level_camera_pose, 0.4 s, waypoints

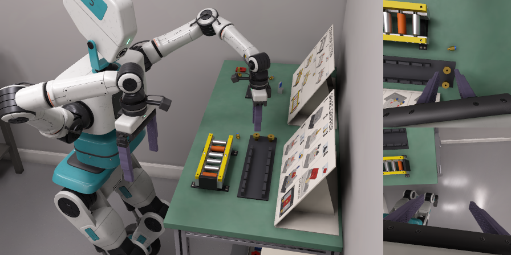R -172 811 1021, 0 100 0, -40 0 -92, 128. L 199 1026 1492, -1 100 0, -1 0 100, 42. Base. Camera 1956, -3 57 82, 100 5 0
R457703505500600500460500408128 L550757623499600500499500600042 B500500500

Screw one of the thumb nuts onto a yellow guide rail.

L550769623500600500494500600042
